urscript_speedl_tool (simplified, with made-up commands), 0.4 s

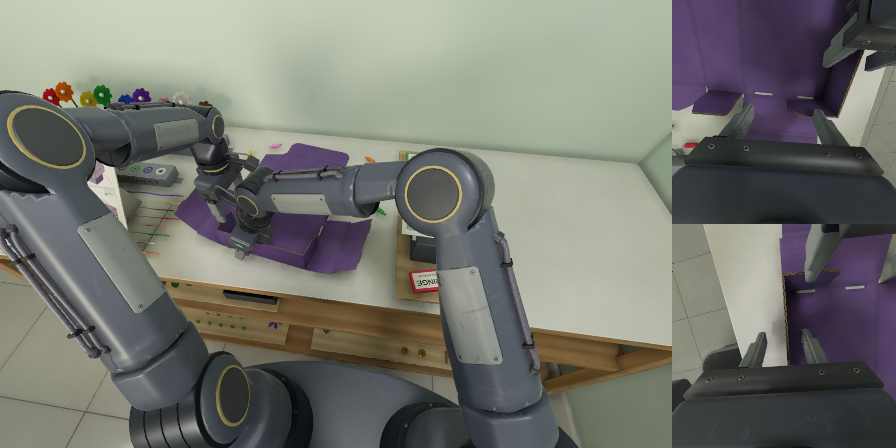R -209 598 385, -36 93 11, 30 0 95, 50. L -258 570 489, -1 100 -2, -30 -2 -95, 85. Base. Camera 1403, 0 80 60, 100 0 0

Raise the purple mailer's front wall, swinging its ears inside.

right: speedl(in_tool([0.000, 0.001, 0.008, 0.00, 0.00, 0.00]), a=5)
right: rq_move(232)
left: speedl(in_tool([0.000, 0.000, 0.000, 0.00, 0.00, 0.00]), a=5)
left: rq_move(59)
set_base([0.000, 0.000, 0.000])
